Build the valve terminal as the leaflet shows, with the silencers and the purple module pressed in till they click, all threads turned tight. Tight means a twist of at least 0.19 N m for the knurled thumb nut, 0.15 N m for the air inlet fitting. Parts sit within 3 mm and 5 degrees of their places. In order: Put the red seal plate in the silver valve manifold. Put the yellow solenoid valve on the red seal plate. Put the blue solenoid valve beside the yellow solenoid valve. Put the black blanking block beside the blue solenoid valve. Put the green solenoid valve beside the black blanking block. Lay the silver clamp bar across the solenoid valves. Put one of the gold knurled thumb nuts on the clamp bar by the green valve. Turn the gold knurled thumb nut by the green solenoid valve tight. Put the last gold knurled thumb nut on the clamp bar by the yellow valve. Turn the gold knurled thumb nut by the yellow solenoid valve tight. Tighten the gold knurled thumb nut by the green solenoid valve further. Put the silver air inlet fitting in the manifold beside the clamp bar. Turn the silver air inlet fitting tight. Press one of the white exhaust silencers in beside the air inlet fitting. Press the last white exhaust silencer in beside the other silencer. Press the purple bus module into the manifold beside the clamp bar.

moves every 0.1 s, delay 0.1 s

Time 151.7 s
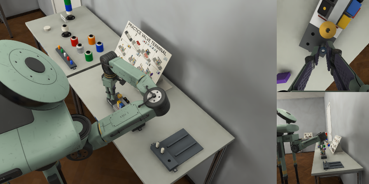C546 R468760496500600500468500405018e522696424

R499501500500440500500e505521505
R499500500500440500500
R499500500500439500500
R500500500500439499500
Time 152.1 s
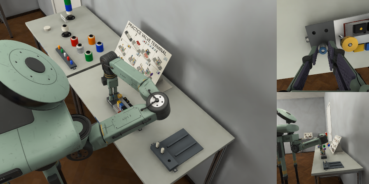C546 R467761496500600500551500414025e524704426

R500500500500440500500e502518505
R500500500500440500500
R500500500500441500500
R500500500500440500500
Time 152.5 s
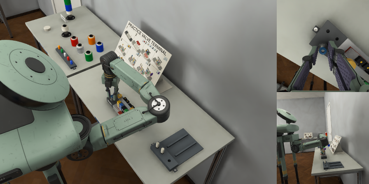C546 R467761496500600500599500483025e525711427

R500501499500440500500e500501500
R500501500500439500500
R500500499500440500500
R500500500500439500500e500497499
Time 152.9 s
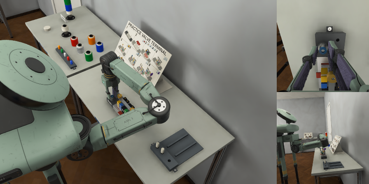C546 R467761496500600500577500564025e526713428

R500500500500439500500e500491497
R500499500500439500500
R501500500500440500500e500506502
R501500500500440500500e500497499
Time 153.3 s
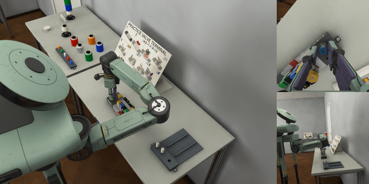C546 R467761496500600500500500600025e526713428

R500500500500440500500
R500500500500440500500
R500501501500439500500e501498498
R500500500500440500500
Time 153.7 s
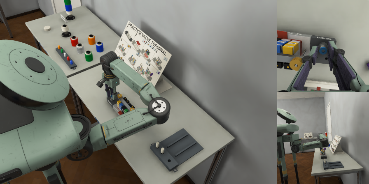C546 R468761496500600500424500565025e526714428

R500499500500439500500e501501499
R500500500500439500500
R501500501500442500500
R500500500500455500500
